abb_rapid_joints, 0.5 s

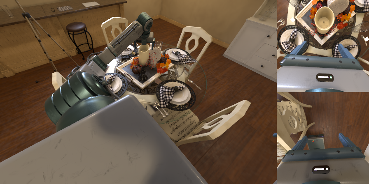R joints 48 0 68 0 -116 0, 725 -239 1084, 0 0 -100, 0 -100 0, 110. L joints 25 59 93 42 -103 48, 558 653 1191, 23 30 -93, 78 -63 0, 110. Torso joints 915. Camera 98 64 1619, 35 51 -79, 82 -57 0
T_ROB_R: MoveAbsJ [48.1,0.1,67.7,0.0,-115.6,0.0], vmax, fine, tool0;
T_ROB_R: g_MoveTo 110.0;
T_ROB_L: MoveAbsJ [25.4,58.7,93.3,41.6,-103.0,47.9], vmax, fine, tool0;
T_ROB_L: g_MoveTo 109.7;
Set_torso [915.2];

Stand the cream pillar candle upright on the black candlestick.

Stop;
